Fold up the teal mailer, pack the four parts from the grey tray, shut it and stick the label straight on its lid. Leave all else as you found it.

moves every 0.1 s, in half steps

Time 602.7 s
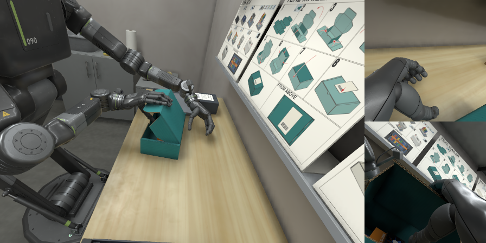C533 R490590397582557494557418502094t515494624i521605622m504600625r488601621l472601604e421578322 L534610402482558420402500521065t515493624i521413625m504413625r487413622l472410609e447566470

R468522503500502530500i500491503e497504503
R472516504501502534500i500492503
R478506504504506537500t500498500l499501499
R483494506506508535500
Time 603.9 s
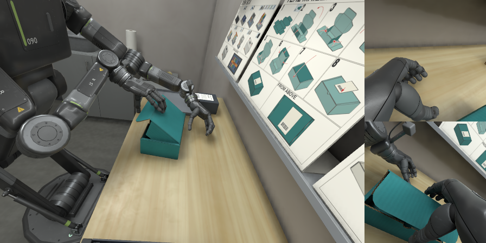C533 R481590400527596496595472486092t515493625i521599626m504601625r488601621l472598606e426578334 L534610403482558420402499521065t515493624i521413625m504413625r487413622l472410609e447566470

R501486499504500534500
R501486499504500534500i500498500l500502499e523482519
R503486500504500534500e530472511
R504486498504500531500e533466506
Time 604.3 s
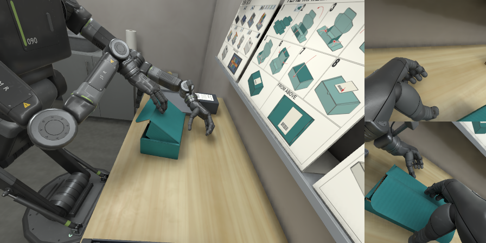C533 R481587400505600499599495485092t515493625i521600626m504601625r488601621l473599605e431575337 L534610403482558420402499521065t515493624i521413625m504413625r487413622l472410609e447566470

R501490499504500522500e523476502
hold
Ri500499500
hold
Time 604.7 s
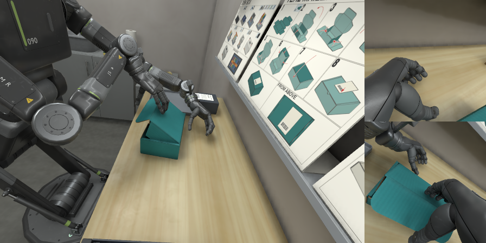C533 R481586400495600501599505485092t515493625i521600625m504601625r488601621l473599605e433572338 L534610403482558420402499521065t515493624i521413625m504413625r487413622l472410609e447566470

hold
R500500500499498499500t500505500i501500500r500494500l500495502 L492496503501498499500e495502520
R501500499500496497500t500511500i500501500r500488500l500490504e508490488 L483496506500496497500
R503500500t500511500i500501500r500487500l500489503e511484483 L478498509499496499500
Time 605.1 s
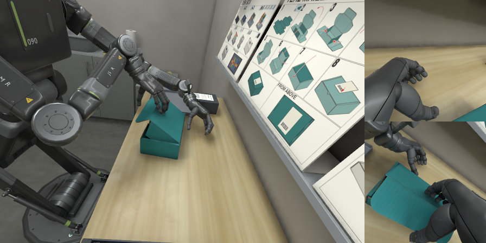C533 R482586400496600500599504487085t515501625i521601625m504601625r488593621l473590609e434571337 L533610404484558420402500519065t515493624i521413625m504413625r487413622l472410609e446567474

R504498498500498497500t500510500r500494500l499495501e511482483 L478498509499496499500
R504500498500498497500t500501500i500496501m500498500r500502500l499507497e508484486 L485496505
R503500497500496497500t500504500i500493501m500495500r500503500l499509497e508486486
R504500498t500503500i500493501e508486486
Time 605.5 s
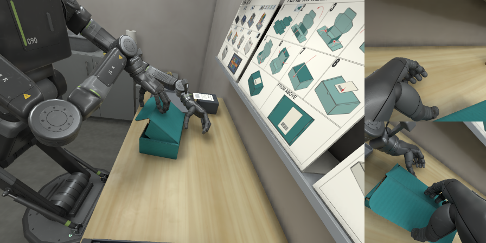C533 R483586400498600500599502489075t515507625i521597626m504597625r487592621l473590609e436568334 L531610405486558420402501518065t515493624i521413625m504413625r487413622l472410609e443569478

R503500497500498497500t500504500i500495500r500499500e507488487
R501502499498498487500t500504500i500495500m500497500r500498500l499502499e502494486
R497504500496498478500i500496500m500497500l499501500
R494506500496500472500t500504500i500496500m500497500l499500500
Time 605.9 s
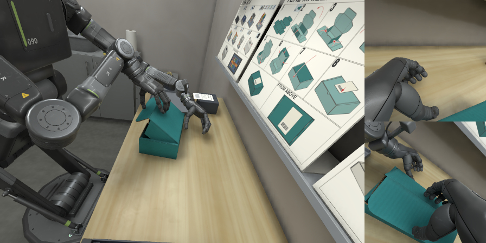C533 R484587400508600498599492490068t515510625i521593626m504594625r488591621l473590609e436567331 L531610404486558419402501518065t515493624i521413625m504413625r487413622l472410609e443569478

R496506499497500470500t500504500i500496500m500497500r500498500
R504510498497500470500t500504500i500496500m500497500l500499500
R515514498499500477500t500504500i500496500m500497500l500498500
R527516495498500496500t500504500i500497500m500497500r500499500l500497500
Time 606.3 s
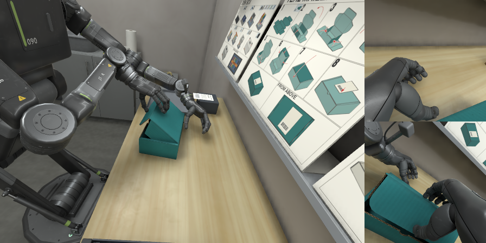C533 R485589400524597497597476490062t515512625i521588626m504590625r488589621l473589609e434569329 L530610405486558420402501518065t515493624i521413625m504413625r487413622l472410609e443569478

R535516494501500514500t501505500i500497500r500499500
R534516496501500520500t500505499m500498500l500498500
R527516497501502517500i500497500m500498500r500499500
R515512498500500511500t501506499r500499500
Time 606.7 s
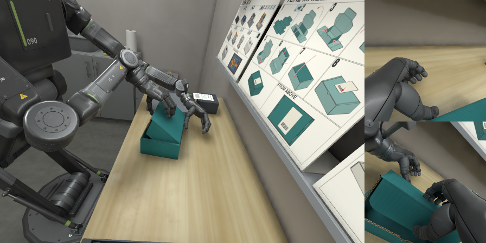C533 R492592399514599497598486489060t514512624i521587626m504588625r488588621l473586609e435568330 L531610404486558420402501518065t515493624i521413625m504413625r487413622l472410609e443569478

R504506498500500506500
Rr500499500
Rt501507500r500499500
hold
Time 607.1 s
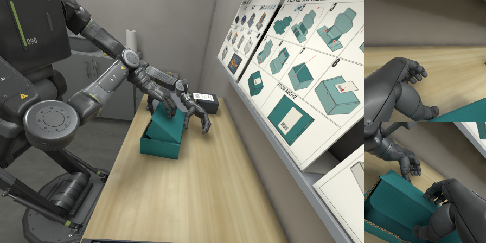C533 R492592399513599497599487490060t514512624i521587625m504588625r488587621l473586609e436567330 L530610404486558420402501518065t515493625i521413625m504413625r487413622l472410609e443569478

R496508499499500499500r500499500
R493514499500500492500
R487522499500502489500r500499500e488510489
R486524498499502486500r500499500
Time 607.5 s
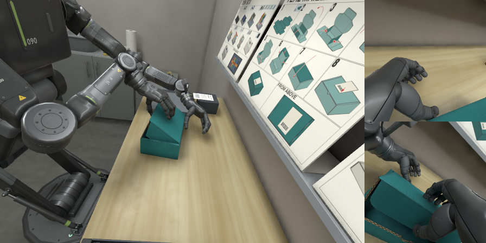C533 R491594399520598496597480489059t515513625i521587625m504588625r488586621l473586609e434569329 L530610404486558420402501518064t515493625i521413625m504413625r487413622l472410609e443569478

R484526499500500489500
R484530499500500492500r500499500
R484526499501500501500t500502500i500499500
R484518499501500514500t499500500i500499500m500499500r500501500
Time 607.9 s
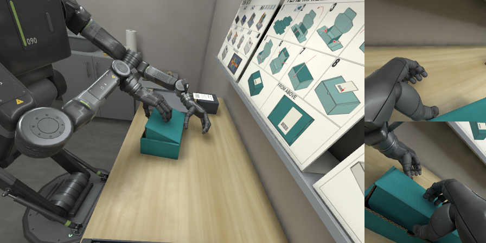C533 R489599399524597497596476490061t515512625i521587625m504589625r488585621l473586609e432571328 L530610404486558420402501518064t515493625i521413625m504413625r487413622l472410609e443569478

R487508499500500524500t500499500i500501500m500500501r500502500l500501500 Lt501501499
R486504501500500527500t500499500i500501500m499500500r500503500l500502500
R480502501501500525500t500499500i500502500m500501500r500503500l500503500 Lt500501500
R475504501501500523500r500501500
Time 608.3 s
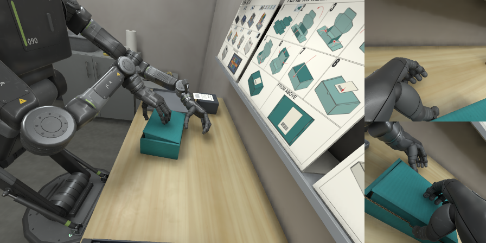C533 R486600399508600497599492489066t515511625i521590625m504594625r488589621l473589609e433571330 L531610405486558420402501518065t515494624i521413625m504413625r487413622l472410609e443569478

R469506501501500520500m501498500 Lt500500501
R468508503499500518500 Lt500499500
R470506503501500517500m500496500
R472506504501500517500m500496500
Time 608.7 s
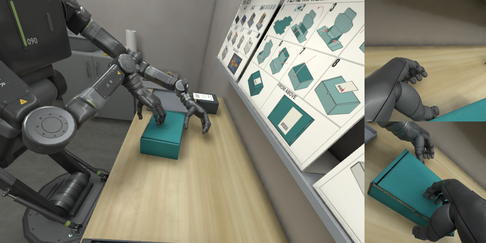C533 R480601400496600497599503489066t514510625i521591625m505592625r488588621l473589609e432572331 L531610405486558420402501518065t515493624i521413625m504413625r487413622l472410609e443569478

R477506501501500514500
R486504501m500498500
hold
Ri499497501m500499500
Rm500498500
R497498497i500495501 L500494500
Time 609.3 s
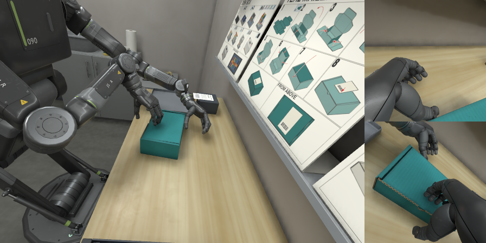C533 R478602400492600497599508489066t514510625i521593625m505589625r488588621l473589609e432572332 L531610405486558420402501518065t515493624i521413625m504413625r487413622l472410609e443569478

R497480497e513486498 L508474512
R500462494500498500500t501501500i500497500m499497500r500497500l500496500e522472493 L515452525500500503500
R510460480501486499500t501507499i500495499m499492500r500491500l500491500e517466467 L520438535
R517474461503470497500t500510499i500491499m500488500r500488500l500488500 L514438535503498500500t500496500i500504500m500503500r500502500l500504500
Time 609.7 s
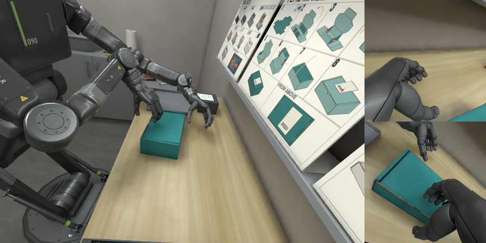C533 R478597399492600497599508493059t515512625i521588626m504585625r488585621l473584609e435568330 L533603409485557419402500518065t515493624i521413625m504413625r487413622l472410609e445565481

R520484448504460496500t500510500i500489500m500488500r500488500l499488500 L495440547514496494500t500491500i500509500m500508500r500508500l500510500
R519486447505458494500t500509500i500488500m500488500r500488500l500488500 L468442555525494488500t500487500i500513500m500512500r500512500l500513500
R520486448505460494500t500509500i500488500m500488500r500488500l500488500 L453444566533494484500t500488500i500512500m500512500r500512500l500511500
R522486450505460494500t500509500i500488500m500488500r500488500l500490500 L449444567535494483500t500496500i500502500m500501500r500505500l500503500
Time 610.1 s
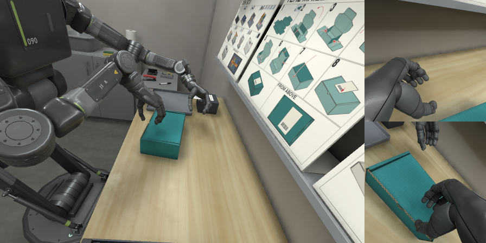C533 R483594389496600498598505520032t515524624i521573625m504569625r488569621l473568609e431564314 L530592420492569428401504515041t515481624i521426625m504425625r488424622l472424609e442558498

R522488450505460494500t500509500i500488500m500493500r500495500l500495500 L450446566536494484500t501485497i500507499m500503499r500504500l500502500
R523488448505458494500t500507500i500490500m500495500r500495500l500497500 L452448562536494484500t500499500i500502500m500503500
R522488447505458494500t500503500i500495500m500497500 L453448560536494484500t500495500i500504500m500503500
R523486445505460494500t500499500i500499500m500499500 L457452564535494483500t501486496i500509498m500506499
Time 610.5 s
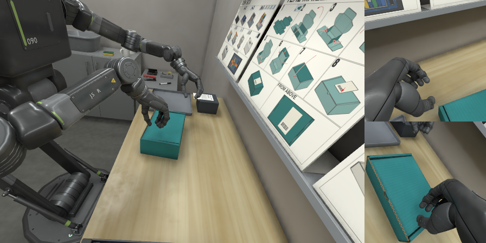C533 R487592380500600501588500547013t515533624i521560625m504561625r488561622l473562609e426559301 L521583433504585447401512512031t516475624i521430625m504428625r488428622l472426609e435549513

R522488447505460494500t500505498i500497499m500498499 L479472573530490479500t499503500i500499500m500501500
R520488448503458494500t500501500i500499500m500499500 L502498581526486475500
R520488448503458494500t500503500i500498500m500499500 L516516586522484474500t499511503
R522488450505460494500t501507498i500496499m500498499 L521518584522484474500
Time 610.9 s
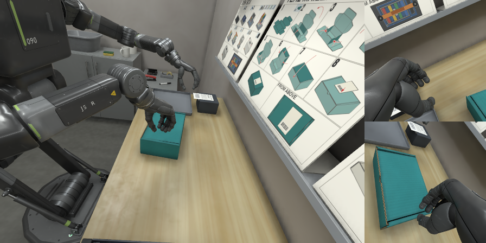C533 R492590369503600503571496570010t515535624i521559625m504559625r488560621l473562609e422554293 L521581450523591465404526507032t515476624i521429625m504429625r488428622l472426609e427547521

R523488448505460494500t500500501i500501500m500500501 L521518584523484472500
R521486451505462494500i500501500m500501500 L519518583523484472500
R513490468504474496500 L519518586521484471500
L519518586521484471500e469518510
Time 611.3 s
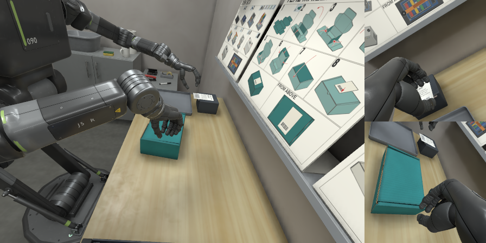C533 R496588361505600508553490584009t515535625i521559625m504559625r488560621l473562609e421551291 L526585467543589482410544502033t515477625i521429625m504429625r488428622l472426609e421550524

L519520586524484471500
R497498500 L520518581523484472500
L512512552513490482500
hold
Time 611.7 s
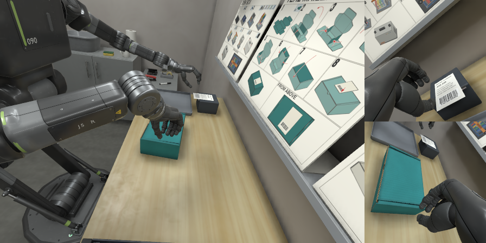C533 R496588361505600508552490585010t515535625i521559625m504560625r488560621l473562609e421551291 L530589483558581499419558500033t515477625i521429625m504429625r488428622l472426609e416555525

L499496501501498499500
hold
hold
hold
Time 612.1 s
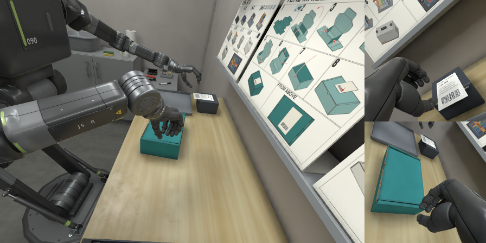C533 R496588360505600508552490585010t515535625i521559625m504560625r488560621l473562609e421551291 L531588483558581499419558500033t515477625i521429625m504429625r488428622l472426609e415555525

L488512492501502487500
L475526485500502476500
L465538479500502470500
L468534482500500467500e444584460
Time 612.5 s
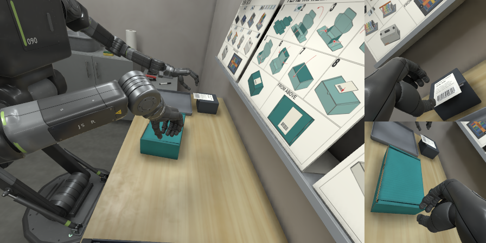C533 R496588360505600508552490585010t515535625i521559625m504560625r488560621l473562609e421551291 L527592481568573499427568501033t515477625i521429625m504429625r488428622l472426609e409564522

L478536485500500470500
L491538486500500470500
L497540489500500473500
L500544489500500476500t500495499i500502500m500502500r500503500l500503500e480562433
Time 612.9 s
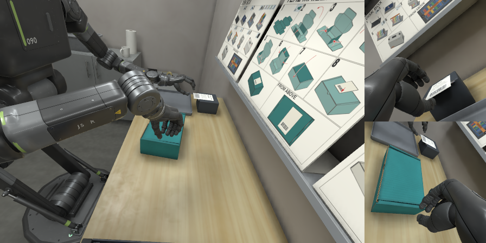C533 R496588360505600508552490585010t515535625i521559625m504560625r488560621l473562609e421551291 L525599478581558499442581501033t515477625i521429625m504429625r488428622l472426609e400581509

L515528492499500483500i500504500m500504500r500505500l500505500
L534512493500500489500t500496500m500504500
L547504497501500493500t500501500i500499500m500499500
L542504498501500496500t500496499i500501500m501500500
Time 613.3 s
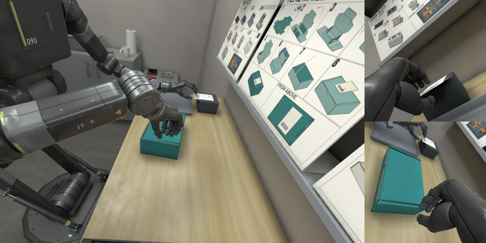C533 R496588360505600508552490585010t515535625i521559625m504560625r488560621l473562609e421551291 L530603477586551499449586501025t515473624i521432625m504433625r488433622l472430609e405584503

L527500500t500499500m500501500
Lt500498500i500501500m500501500
Lt500495499i500502500m500502500
Lt500500501i500501500r500503500l500502500
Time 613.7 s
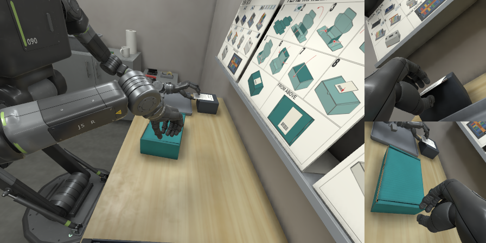C533 R496588360505600508552490585010t515535625i521559625m504560625r488560621l473562609e421551291 L535604477587550499450587501023t515471624i521433625m504433625r488433622l472431609e409583502

Lt500498500i500504500m500504500r500506500l500505500
Lt500498501m500504500l500505500
Lt500496500i500504500m500504500r500506500l500505500
Li500504500m500504500r500506500l500505500
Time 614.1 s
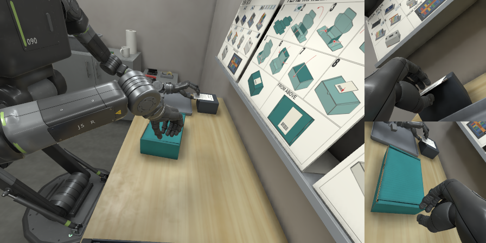C533 R496588360505600508552490585010t515535625i521559625m504560625r488560621l473562609e421551291 L535604477586550499450586501016t515468624i521437625m504437625r488439622l472436609e409583502

Lt500496500i500504500m500504500r500506500l500505500
Lt500496500i500504500m500504500r500506500l501505500
Lt500496500i500504500m500505500r500506500l501505500
Lt500496500i500504500m500505500l500505500
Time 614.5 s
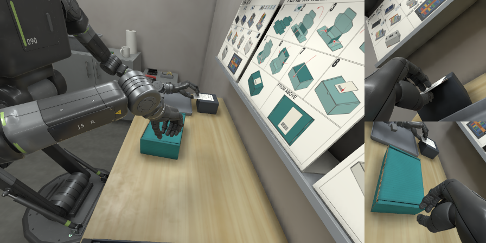C533 R496588360505600508552490585010t515535625i521559625m504560625r488560621l473562609e421551291 L535604477587550499450587501006t515463624i521442625m504442625r487447622l473442609e409583502

Lt500496500i500504500m500505500r500501499l500505500
Lt500501500i500504500m500505500
Lt500501500i500505500m500499500
Lt500496499i500501500m500501499l500502500
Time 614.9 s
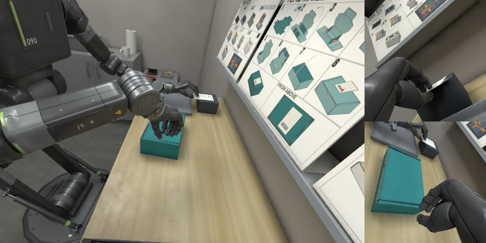C533 R496588360505600508552490585010t515535625i521559625m504560625r488560621l473562609e421551291 L535603477587550499450587501003t515464625i521446626m504445626r487447621l472447609e409583502

L500500500t501489497i500501499m500502499r500501500
Lt501485496i499503498m500504499
Li499506497m500505498
Lt501491497i499507497m500506497r501504498
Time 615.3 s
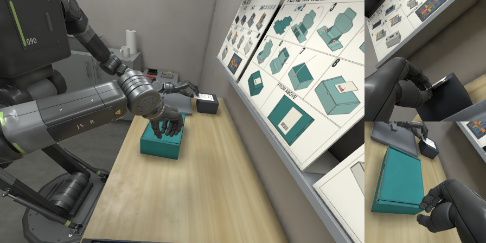C533 R496588360505600508552490585010t515535625i521559625m504560625r488560621l473562609e421551291 L535603477587550499450587501000t515458624i521445625m504445626r487447622l472449609e409583502

hold
hold
L497488500i500506498r500502499
L496472502
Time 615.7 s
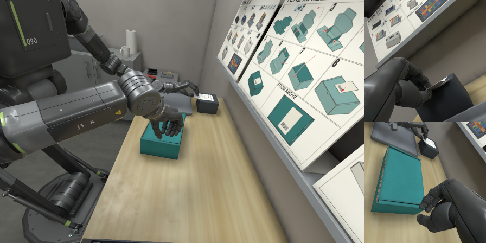C533 R496588360505600508552490585010t515535625i521559625m504560625r488560621l473562609e421551291 L535603477587550499450587501000t515459624i520446625m504446625r488447621l472449609e409583502

L493460502
L489452500499498499500
L490440491
L491430481
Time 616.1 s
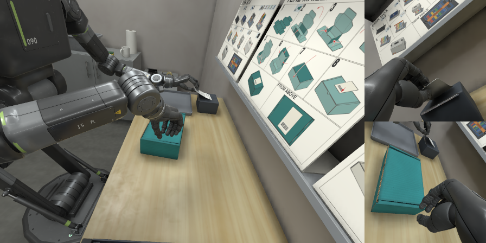C533 R496588360505600508552490585010t515535625i521559625m504560625r488560621l473562609e421551291 L533593477587550499450587500000t515458624i521446625m504447625r487449621l472449609e406584502

L493422475
L489424471
L474448449500502500500
L456478427500504500500e492498506
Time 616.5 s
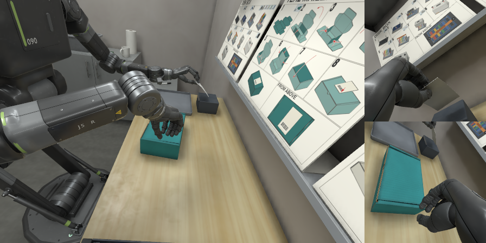C533 R497588360505600508552490585010t515535625i521559625m504560625r488560621l473562609e421551291 L530581468587550499450587501000t515458624i521446625m504447625r487449621l472449609e406582505

L445496412500506500500
L447494410
L447494410500504500500
L445496409501506501500e492520473
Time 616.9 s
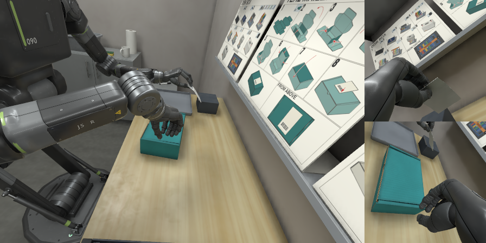C533 R496588360505600508552490585010t515535625i521559625m504560625r488560621l473562609e421551291 L519580451586550496450587502000t515458624i521446625m504447625r487449621l472449609e403585502

L447496410501506501500e493518472
L447494410500506500500e494520465
L447494410e491524457
L447496410500504500500e491526454
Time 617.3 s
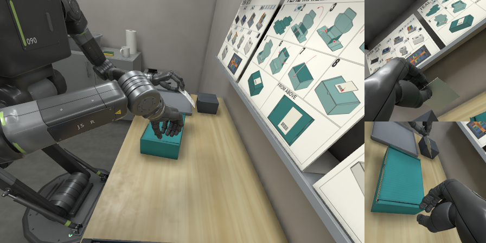C533 R496588360505600508552490585010t515535625i521559625m504560625r488560621l473562609e421551291 L509580433586550494450586504000t515458624i521446625m504447625r487449621l472449609e402589495

L447496410500506500500
L447496410499506501500
L445494412499506501500
L451496414e492520444
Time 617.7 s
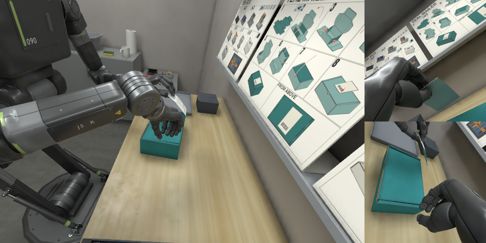C533 R496588360505600508552490585010t515535625i521559625m504560625r488560621l473562609e421551291 L500579417585551491449586505000t515458624i521446625m504447625r487449621l472449609e399594484

L466502425501504501500
L482508434
L492514444500500503500
L495512449t500493498i500506498m501503499r500499500
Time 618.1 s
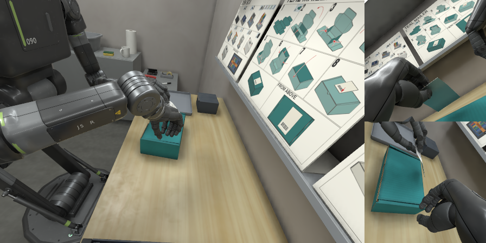C533 R496588360505600508552490585010t515535625i521559625m504560625r488560621l473562609e421551291 L495581401585552490448585506000t515458624i521446625m504447625r487449621l472449609e399597474

L496508466
L497502489500502500500
hold
L499498504
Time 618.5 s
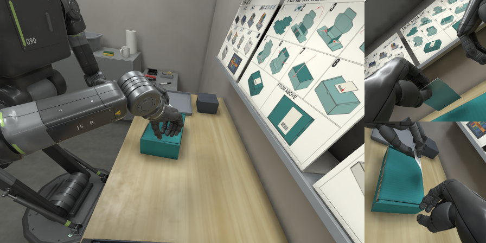C533 R496588360505600508552490585010t515535625i521559625m504560625r488560621l473562609e421551291 L494582398585552490448585507000t515458624i521446625m505447625r487448621l472449609e399598470

hold
hold
hold
L500498503
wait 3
